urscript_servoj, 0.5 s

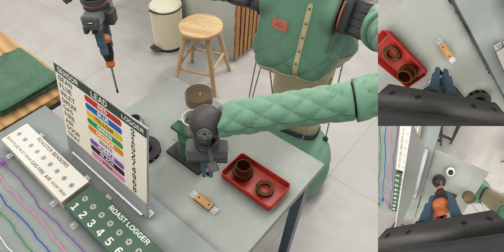R joints 118 49 -92 94 109 -107 -67, 767 -306 403, 0 1 -100, -91 -41 -1, 29. L joints 111 27 -114 96 -73 74 93, 803 38 110, 1 0 -100, 50 -87 0, 8. Torso joints 514. Camera 1343 394 989, -55 -42 -72, -56 83 -5
servoj([2.0555, 0.8632, -1.6080, 1.6439, 1.9108, -1.8591, -1.1650]) # right
rq_move(188) # right
servoj([1.9418, 0.4662, -1.9948, 1.6816, -1.2723, 1.2903, 1.6268]) # left
rq_move(237) # left
set_torso([0.514])

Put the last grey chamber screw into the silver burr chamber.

servoj([2.0549, 0.8617, -1.6084, 1.6423, 1.9103, -1.8589, -1.1652]) # right
rq_move(201) # right
servoj([2.0804, 0.4302, -1.9791, 1.8188, -1.1620, 1.2950, 2.3033]) # left
rq_move(242) # left
